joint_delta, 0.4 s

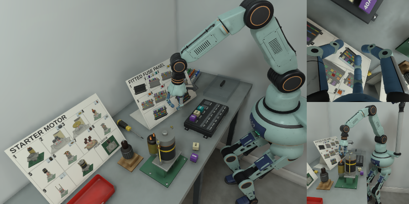R joints 8 19 100 0 48 -51, 479 -74 126, 5 -4 -100, 72 70 1, 36, tips 0 -43 147, 15 9 147, -15 9 146. Torso joints 207. Base. Camera 651 717 774, -5 -80 -60, -99 14 -10

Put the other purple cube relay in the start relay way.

R344473593388416717501i500500499m500500500 B500500500
